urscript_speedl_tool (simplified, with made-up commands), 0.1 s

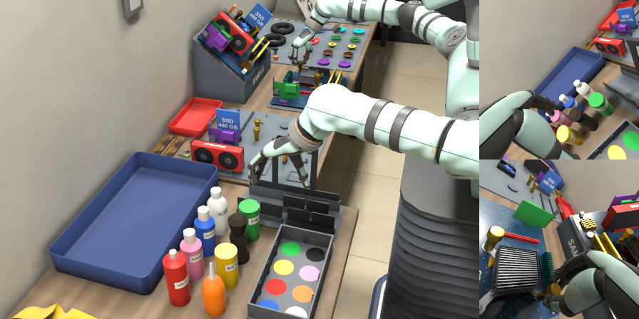R 184 777 1650, 0 100 0, -91 0 -41, 15, tips 13 26 104, 20 53 105, 5 54 105. L 56 607 771, 6 100 -2, 94 -6 -33, 81, tips 13 10 103, 18 -89 104, 3 -90 105. Base. Camera 841, -2 58 81, 100 4 0

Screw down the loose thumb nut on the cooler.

right: speedl(in_tool([-0.006, 0.003, 0.000, -0.02, 0.01, -0.07]), a=5)
right: rq_move(217)
right: set_thumb([0.001, -0.023, -0.001])
right: set_index([0.000, -0.011, 0.000])
right: set_middle([0.000, 0.000, 0.000])
left: speedl(in_tool([0.001, -0.005, 0.001, 0.00, 0.00, 0.00]), a=5)
left: rq_move(0)
left: set_thumb([0.000, 0.000, 0.000])
left: set_index([0.000, 0.000, 0.000])
left: set_middle([0.000, 0.000, 0.000])
set_base([0.000, 0.000, 0.00])
